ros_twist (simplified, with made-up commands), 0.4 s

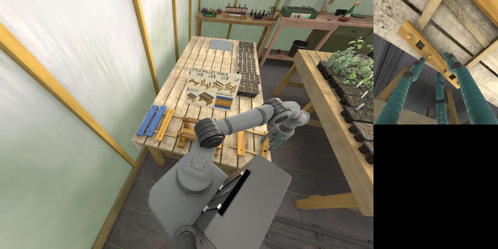R -133 -574 34, -1 0 -100, 96 30 -1, 61. Base. Camera -9 117 834, 41 -42 -81, -72 -70 0

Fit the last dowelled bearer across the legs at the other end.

twist: {linear: {x: 0.004, y: 0.000, z: -0.004}, angular: {x: 0.00, y: 0.00, z: 0.00}}
gripper: {position: 0.041}
cmd_vel: {linear: {x: 0.000, y: 0.000}, angular: {z: 0.000}}
